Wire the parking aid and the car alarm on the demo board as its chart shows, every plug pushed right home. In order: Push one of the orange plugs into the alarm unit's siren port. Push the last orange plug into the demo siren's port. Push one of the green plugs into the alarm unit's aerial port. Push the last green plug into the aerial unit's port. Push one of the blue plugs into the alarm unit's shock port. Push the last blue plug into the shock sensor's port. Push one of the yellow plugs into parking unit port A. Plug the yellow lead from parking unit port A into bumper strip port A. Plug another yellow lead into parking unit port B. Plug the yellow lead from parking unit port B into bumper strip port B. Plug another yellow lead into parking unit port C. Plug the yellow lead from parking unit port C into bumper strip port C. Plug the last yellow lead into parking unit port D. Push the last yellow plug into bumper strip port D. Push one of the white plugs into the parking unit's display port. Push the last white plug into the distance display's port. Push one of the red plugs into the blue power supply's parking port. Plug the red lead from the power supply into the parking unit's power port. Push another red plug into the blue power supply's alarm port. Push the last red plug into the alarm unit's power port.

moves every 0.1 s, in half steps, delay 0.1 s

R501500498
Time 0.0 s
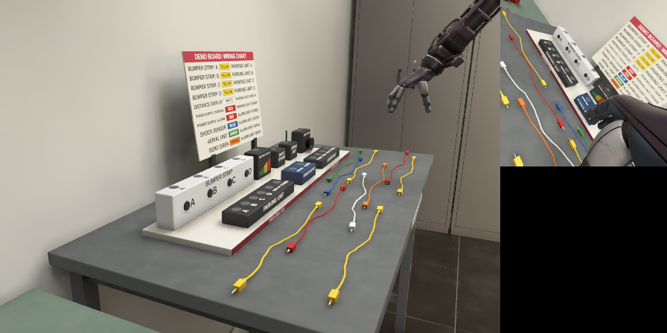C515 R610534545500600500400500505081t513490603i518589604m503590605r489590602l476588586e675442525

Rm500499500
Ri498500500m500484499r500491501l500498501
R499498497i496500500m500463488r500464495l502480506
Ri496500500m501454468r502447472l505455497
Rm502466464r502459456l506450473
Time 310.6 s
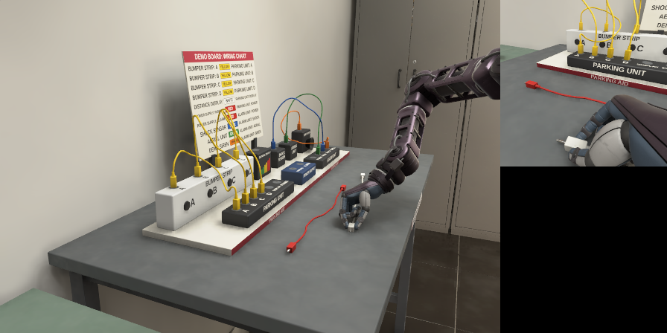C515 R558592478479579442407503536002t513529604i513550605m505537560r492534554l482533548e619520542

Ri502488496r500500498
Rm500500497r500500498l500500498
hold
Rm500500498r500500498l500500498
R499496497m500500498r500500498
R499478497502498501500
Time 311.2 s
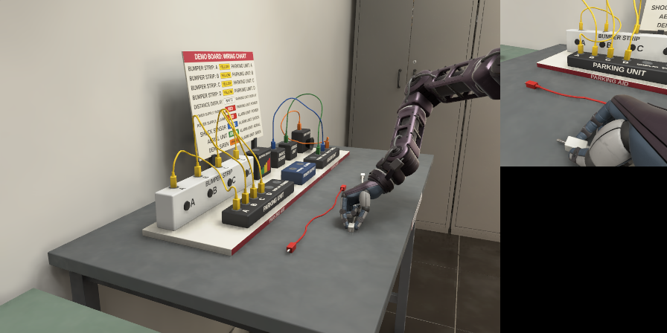C515 R558592478479579442407503536002t513529604i513550605m505537556r492534551l482533546e619520542

R501456498506496502500t502511497i502489497m500500498r500501498l500501499
R501442498516492503500m500500498
R499438497527484507500i502489496l500501499
R494440498533480509500t501510497r500501499l500501499
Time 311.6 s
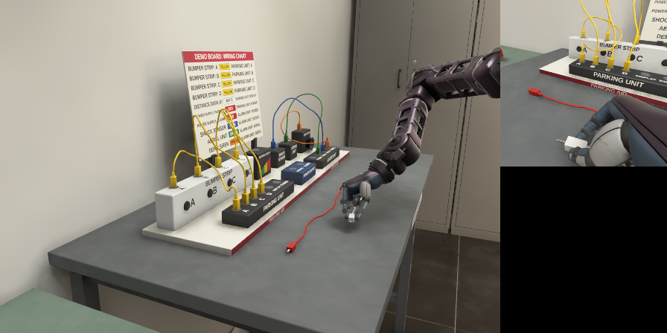C515 R558584478480581445406500534002t513529605i514550606m505537554r492535548l482534544e621516543

R490440505533480509500t501511496
R485444514530478512500
R479450520527476515500
R473456525527476513500
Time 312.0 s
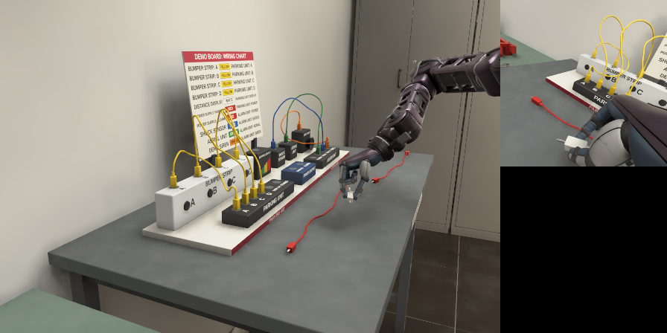C515 R556572480481591462403487518002t513529604i514550606m505537553r492536547l482535543e623511544

R470462526528478511500
R473472525527484507500t501507498i501492498
R479480520526490504500t500506498i500494498
R482484515525494502500m500500501r499500501l500500501
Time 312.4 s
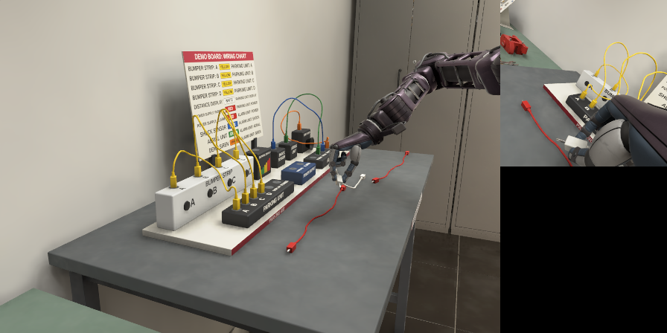C515 R551565486478595477403478500002t513529604i514550606m505537553r492536547l482535543e626508545

R482484515525494502500m500500502
R475482524528490505500r500500502l500499502
R469478532531484508500m500500502
R464478534535480509500
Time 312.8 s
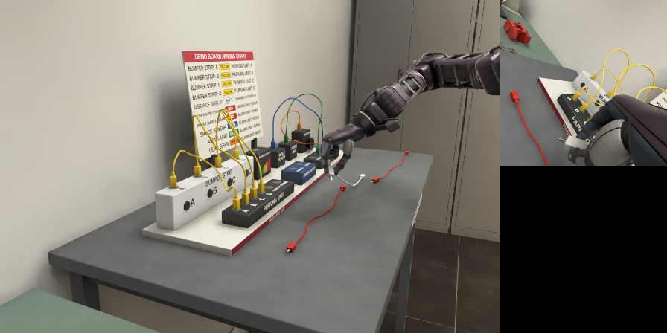C515 R547561491477597494403477490002t513529604i513550606m505537555r491535549l482534544e624508544

R461480536535480509500t501507498i501492498
R459484535535480509500t501508498i502491497m500500499r500500499
R459486535535480509500t501510497i502490496l501501499
R457490534535480509500t501511497i502489496m500500498r500500498
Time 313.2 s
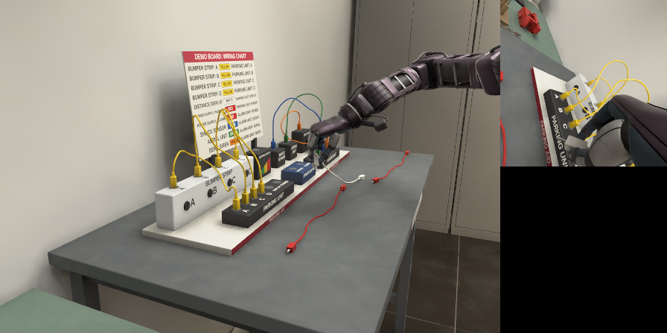C515 R538557499471595513408475471002t513529604i513550606m505537556r492535549l482534545e622508544

R457494534533480509500t501513496r500501498l500501498
R455498534535480509500i502488496
R456502532534480511500m500501499
R456506532535480509500
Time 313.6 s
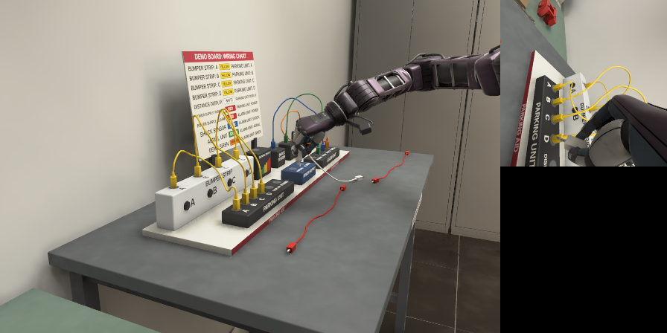C515 R529556508462587531415479452002t513529604i514550605m505537554r492536547l482535543e619509543

R457512530535480509500
R457516530535480509500
R459524529533480509500e477508493
R465532524535480509500
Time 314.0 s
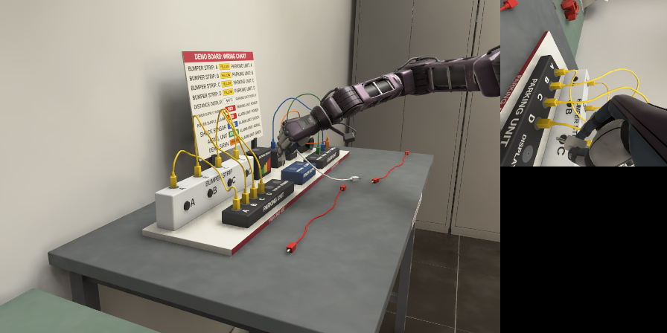C515 R520557514452577543423486438002t513529604i514550606m505538553r492536547l482535543e615512542

R471540518532482511500
R482548511523486507500
R491544508513492504500
R497528501
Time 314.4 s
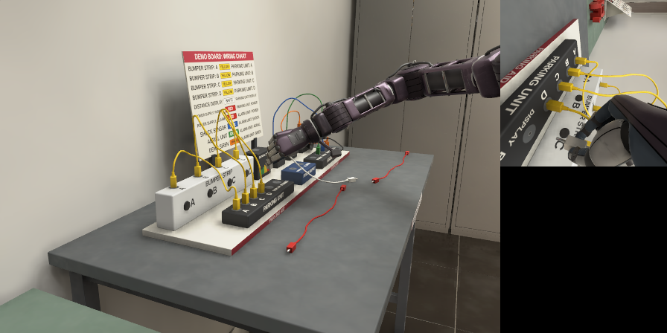C515 R513566520441561552433498426002t513529604i514550606m505538553r492536547l482535543e611515540

R500510500
hold
hold
hold
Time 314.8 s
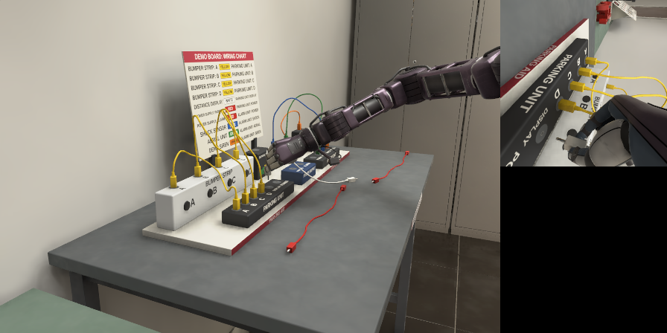C515 R512569520439560553434500425002t513529604i514550606m505538553r492536547l482535543e610517539

hold
hold
R503496499
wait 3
R501500498
R503506499501500503500
R505510497501500504500
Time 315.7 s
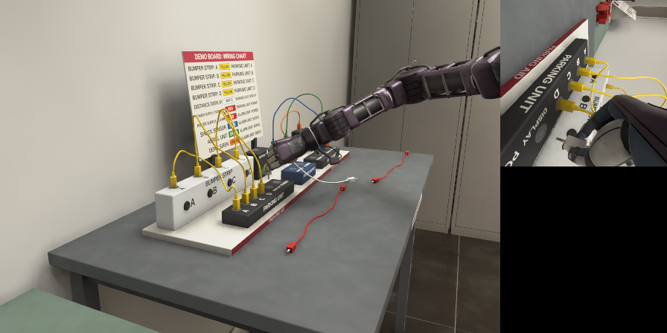C515 R512569520439560553434500425002t513529604i514550606m505538553r492536547l482535543e610517540

R507510498501500504500
R505508497
R503510499
R501512498t502512496
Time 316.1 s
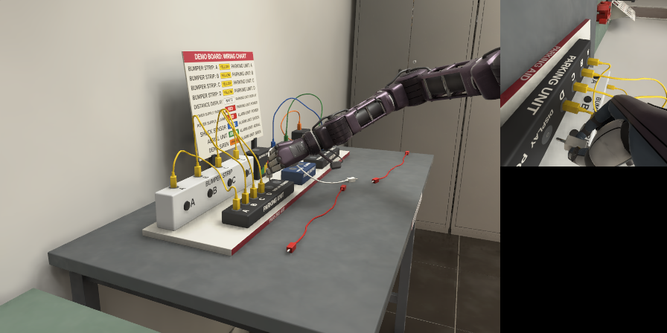C515 R513571520438558553434498425002t513529604i514550606m505538553r492536547l482535543e611518540

R501512498
R501510496
R501508498
R501508498
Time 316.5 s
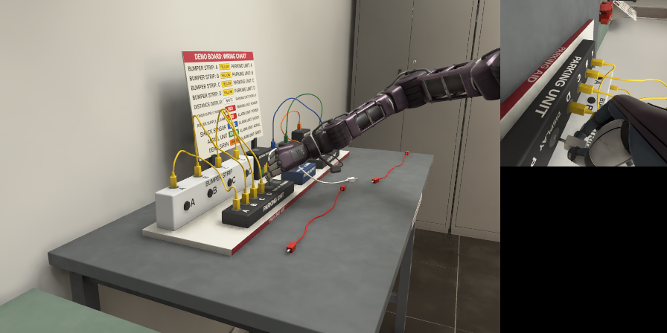C515 R513574520438558553434498425002t514529604i514550606m505538553r492536547l482535543e610519539

R501506498
R501504498
hold
hold
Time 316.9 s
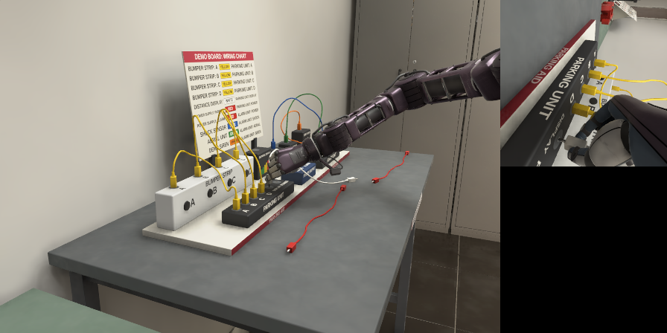C515 R513575520438558553434498425002t514529604i514550606m505538553r492536547l482535543e610520539

hold
R502502501t503520492i503480491
Rt504530485i505471484m500499501r500500501
R502502501t505532483i507469482m500499500
R503506503r499500500
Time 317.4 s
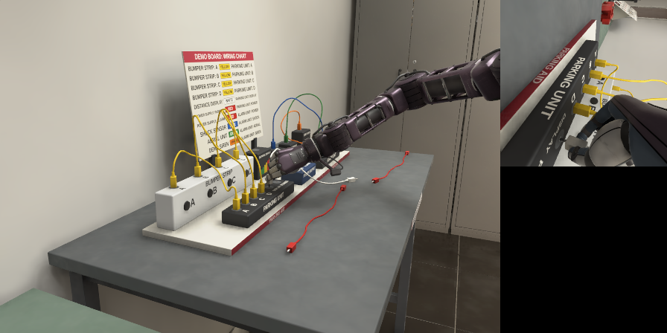C515 R513576520438558553434498425001t514530604i513549605m505538553r492536547l482535543e610520539

R503508503m500500499
R503508505500500500500r500500499
R501512503t504530484
R501514503
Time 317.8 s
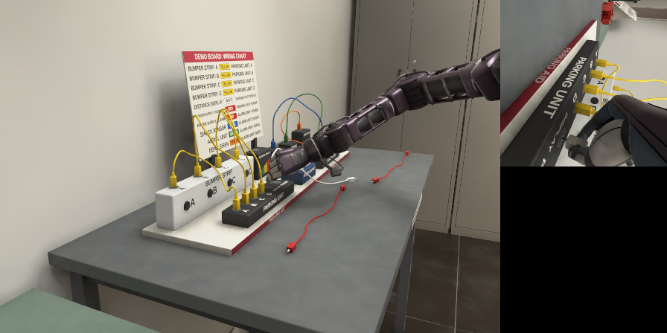C515 R514576521437558553434498424000t515531604i513550605m505537553r491536547l481535543e611521539

R501516503
R501516503
R501520503
R501522503
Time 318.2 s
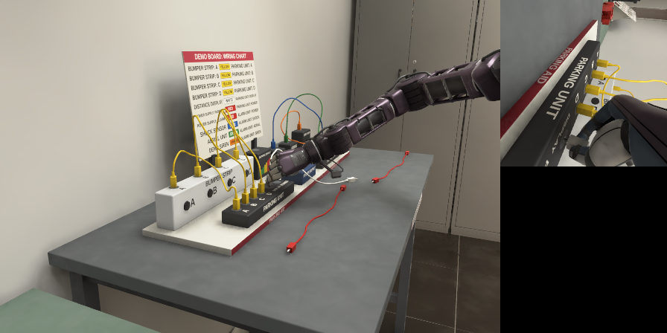C515 R513577521437557552435497424000t513531604i513550605m505537553r492536547l481535543e610522539

R503522503
R501522504
hold
hold
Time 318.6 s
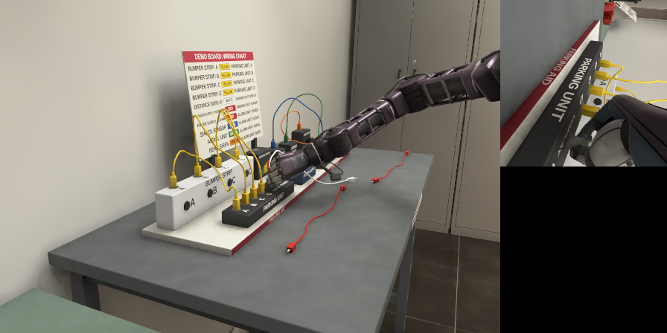C515 R513579521437557552435497424000t512532603i513551606m505537553r492536547l481535543e610523538

hold
R500506500501500498500t503515494i503482493
R497496497500500500500t501500500i500499500
R496496494t500498500i500502500
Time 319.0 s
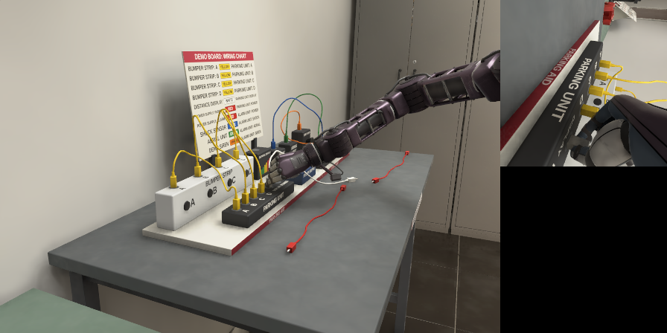C515 R513579521437557552435497424000t512532604i513552606m505537553r492536547l481535543e610523538

R496496494t500496500i500504500
Rt500490500i500509499m500500502r500500501l500500501
R500494494t500489500i500507499m500498503r500500503l501498503
R511482487t500492501i500503500m500499507r500499503l500499503
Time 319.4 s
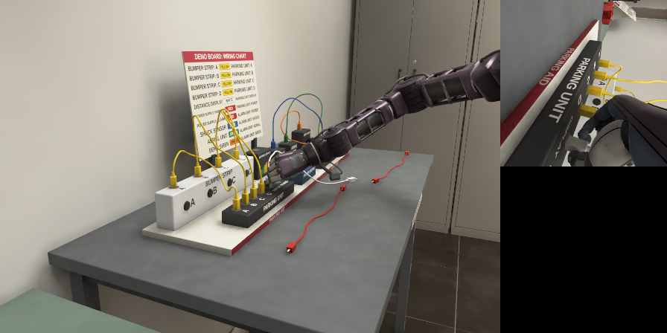C515 R513578520437557552435497424008t512526604i513556606m505537553r492536547l481535543e610523538

R523464480t500497500m500499506r500498505l501498503
R529444476500508500500m500501505r500499503l500499504
R530432480498516499500m500500502r500500503
R538438493496526499500m500500502r500500502
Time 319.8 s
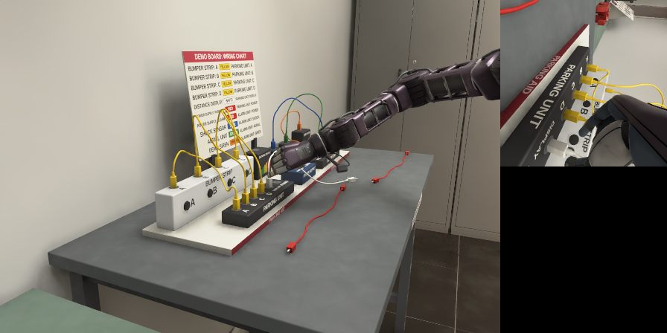C515 R517570516439557554432497427016t512519604i513560606m505536561r492535553l482532548e612519540

R549454510494534498500t500501501m500500502l501500501
R556472522494538500500l501500501
R560482530494540500500r500499501
R558492534494538500500
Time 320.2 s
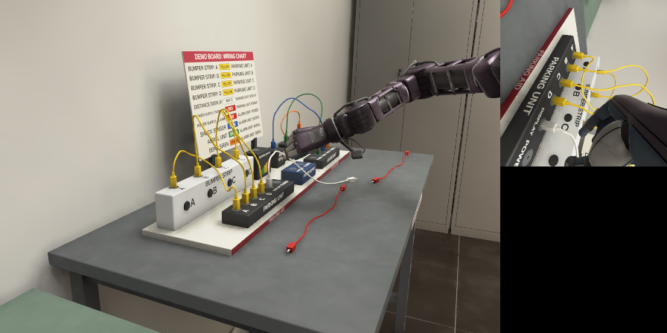C515 R528561520453560565417494445016t512520605i513560606m505536562r492534554l482532550e617514542

R558496536494538498500
R559500538494540498500
R557500538494540498500
R559500538494538498500
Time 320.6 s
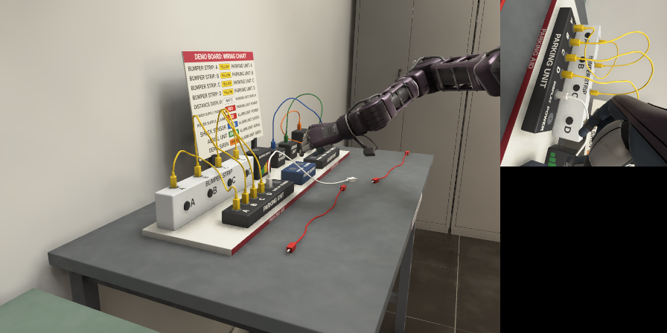C515 R541561528473564572405493470015t512520605i513560606m505536563r492534555l482533550e622510544

R559500538492536499500
R558498540490534499500
R558498540488532498500
R559500538485530499500
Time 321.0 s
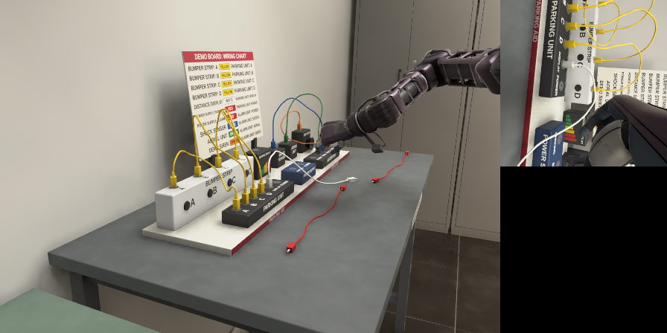C515 R552561535489568572401492492015t512520605i513560606m505536563r492534555l482533550e628506545

R559500538485530499500e545472504
R558500540486532498500
R558498540486534498500
R557498540488536498500
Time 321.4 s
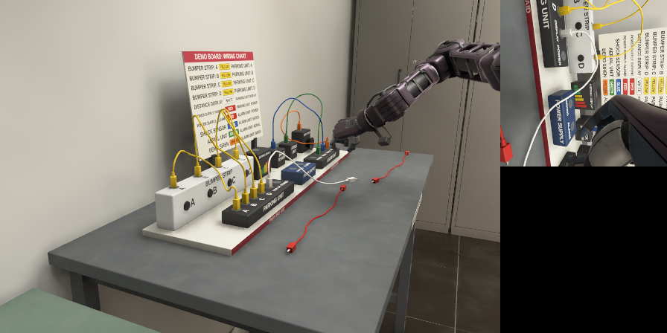C515 R566561545507576564402494518015t512520605i513560606m505536563r492534555l482533550e637500546

R555498537490536499500
R546500532492530498500
R534500524495524496500
R529500520497522497500
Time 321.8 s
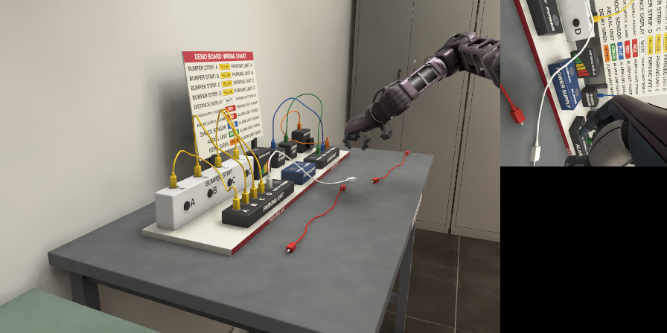C515 R578561552522580556409497541015t512520605i513560606m505536563r492534555l482533550e643495545

R527498519496520499500
R529498520499520497500
R528500518499522497500e499484497
R528500518499522497500e493478496
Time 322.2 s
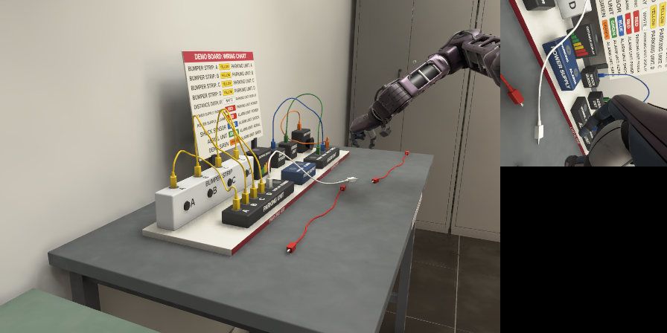C515 R584561556531581550416499554015t512520605i513560606m505536563r492534555l482533550e646493544

R527500519499522497500e493476496
R529500520502526494500e485474495
R529500520506528494500e465462493
R527500519509528492500e449454490
